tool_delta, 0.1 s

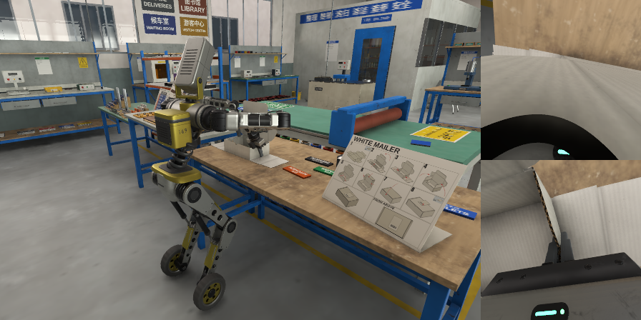R 118 556 1583, 31 92 25, 64 -1 -77, 3. L -16 488 1804, 16 98 12, 62 0 -78, 0. Base. Camera 576, 0 35 94, 100 1 0

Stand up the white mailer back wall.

R495500507500501499497 L494500510500497500501 B500500500
